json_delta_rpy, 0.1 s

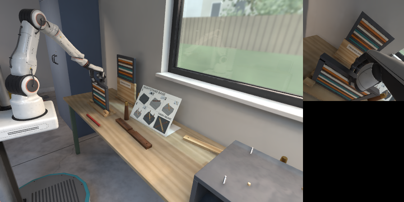R 572 379 1017, 13 4 -99, 98 14 13, 16, tips 22 49 175, 33 86 177, 9 86 177, -14 61 79, -31 59 72. Base. Camera 152 -1095 1461, 52 76 -38, 84 -55 5

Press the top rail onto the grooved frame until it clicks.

{"arm": {"position": {"x": 0.4, "y": -0.1, "z": -0.6}, "rotation": {"roll": -0.1, "pitch": 0.4, "yaw": 0.0}, "grip": 0.01}}
